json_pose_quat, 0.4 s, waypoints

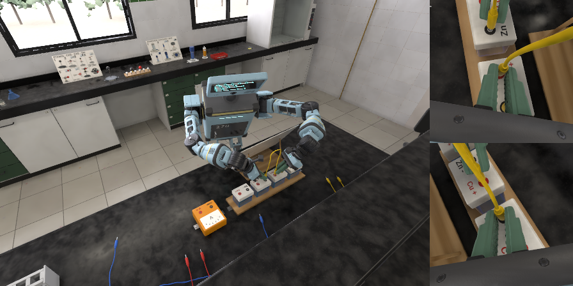R 637 71 122, -3 72 -70, 100 6 3, 10. L 612 154 125, 0 -64 -77, -100 -1 1, 10. Base. Camera 1342 -262 956, -77 9 -63, 15 99 -3
{"right": {"position": [0.637, 0.071, 0.122], "rotation": [0.275, -0.628, -0.675, -0.275], "gripper": 0.010}, "left": {"position": [0.612, 0.154, 0.125], "rotation": [0.241, 0.670, -0.661, 0.238], "gripper": 0.010}, "base": [0.000, 0.000, 0.000]}

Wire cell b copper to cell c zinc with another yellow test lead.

{"right": {"position": [0.638, 0.071, 0.111], "rotation": [0.285, -0.627, -0.670, -0.278], "gripper": 0.000}, "left": {"position": [0.612, 0.153, 0.114], "rotation": [0.239, 0.672, -0.661, 0.233], "gripper": 0.001}}
